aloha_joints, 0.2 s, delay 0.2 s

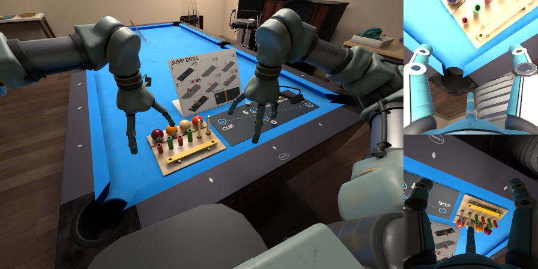R joints 100 63 -78 116 -127 136 95, 406 -327 233, 0 0 -100, 0 100 0, 142, tips 0 -82 147, 71 41 147, -71 41 147. L joints 109 10 -97 84 -105 107 -51, 501 -2 223, 0 0 -100, 0 -100 0, 142, tips 0 82 147, 71 -41 147, -71 -41 147. Torso joints 285. Base. Head -22 44. Camera 103 -29 558, 66 -27 -70, -37 -93 0
[1.907, 0.181, -1.700, 1.475, -1.832, 1.867, -0.898, 1.00, 0.000, 0.082, 0.147, 0.071, -0.041, 0.147, -0.071, -0.041, 0.147, 1.748, 1.104, -1.361, 2.028, -2.215, 2.365, 1.653, 1.00, 0.000, -0.082, 0.147, 0.071, 0.041, 0.147, -0.071, 0.041, 0.147, 0.285, 0.000, 0.000, 0.000, -0.380, 0.774]

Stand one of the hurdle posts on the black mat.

[1.908, 0.178, -1.701, 1.470, -1.831, 1.868, -0.900, 1.00, 0.000, 0.082, 0.147, 0.071, -0.041, 0.147, -0.071, -0.041, 0.147, 1.749, 1.105, -1.361, 2.028, -2.215, 2.366, 1.651, 1.00, 0.000, -0.082, 0.147, 0.071, 0.041, 0.147, -0.071, 0.041, 0.147, 0.285, -0.014, -0.056, 0.145, -0.380, 0.774]
